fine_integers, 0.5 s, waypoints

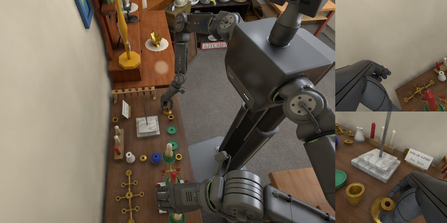R 335 -259 32, 3 41 -91, 100 -8 0, 19, tips 13 17 105, 13 60 106, 5 37 62, -8 34 56, -18 33 50. L 476 281 420, 3 -27 -96, -98 17 -8, 81, tips 13 10 103, 18 -89 104, 3 -90 105, -11 -90 102, -24 -88 86. Base. Camera 534 386 951, -17 -55 -81, -95 30 0
33482,-25916,3249,-20767,-19130,-4419,1870,1308,1722,10477,1286,6035,10565,516,3668,6239,-840,3352,5578,-1811,3290,4964,47590,28099,42036,19010,-22819,3492,8060,1265,1036,10330,1772,-8905,10425,336,-8955,10524,-1054,-9011,10210,-2364,-8789,8573,0,0,0

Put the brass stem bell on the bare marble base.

33500,-25831,3119,-20776,-19128,-4417,0,1383,3298,10138,1476,4402,10185,518,3669,5940,-840,3352,5278,-1711,3290,4764,47569,28091,42042,19008,-22818,3495,8060,1265,1036,10330,1772,-8905,10425,336,-8955,10525,-1054,-9011,10210,-2365,-8789,8573,3,15,3
